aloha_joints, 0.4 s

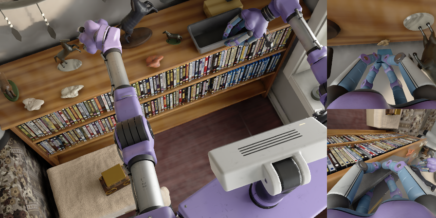R joints 17 44 72 121 -103 -16, 606 -445 891, 28 68 -68, 71 33 62, 9, tips 0 -16 180, 16 0 180, 0 13 180, -12 0 180. L joints 64 -19 20 -17 -52 -11, 936 26 945, 71 6 -70, -45 81 -39, 0, tips 0 10 177, 9 0 178, -1 -10 178, -10 0 177. Camera -8 250 2257, 35 -20 -92, -57 -82 -4
[1.126, -0.331, 0.348, -0.294, -0.912, -0.189, 0.00, 0.000, 0.010, 0.177, 0.009, 0.000, 0.178, -0.001, -0.010, 0.178, -0.010, 0.000, 0.177, 0.291, 0.776, 1.260, 2.111, -1.800, -0.286, 0.04, 0.000, -0.016, 0.180, 0.016, 0.000, 0.180, 0.000, 0.013, 0.180, -0.012, 0.000, 0.180]

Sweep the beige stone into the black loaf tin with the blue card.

[1.076, -0.330, 0.386, -0.376, -0.823, -0.173, 0.00, 0.000, -0.016, 0.158, -0.032, -0.001, 0.143, 0.003, 0.030, 0.143, 0.032, 0.000, 0.138, 0.276, 0.793, 1.289, 2.125, -1.792, -0.273, 0.00, 0.000, 0.008, 0.163, -0.016, 0.001, 0.156, 0.000, -0.022, 0.154, 0.022, 0.000, 0.154]
